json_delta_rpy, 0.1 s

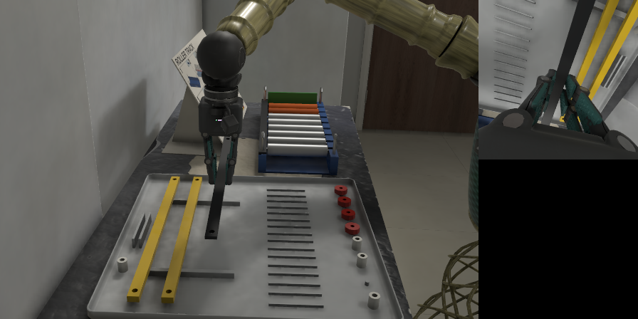R 742 61 891, 1 0 -100, 100 -5 1, 20. Base. Camera 720 989 1335, -1 -91 -41, -100 1 1

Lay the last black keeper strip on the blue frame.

{"arm": {"position": {"x": -12.5, "y": -18.0, "z": 8.0}, "grip": 0.00}}
